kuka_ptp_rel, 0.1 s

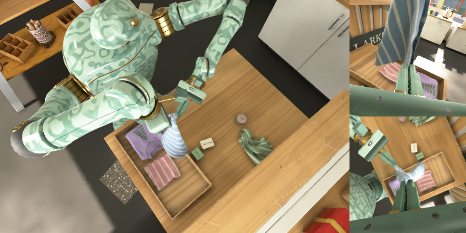R joints 153 28 -94 83 -86 116 -46, 485 -83 452, 11 29 -95, 94 -34 1, 2. L joints 140 47 -124 134 -52 -3 -25, 454 3 265, 22 -92 -32, -97 -23 0, 2. Torso joints 179. Base. Camera 648 -203 1011, -25 24 -94, 71 71 -1

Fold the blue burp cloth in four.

R: GRIP(1.0)
L: GRIP(3.6)
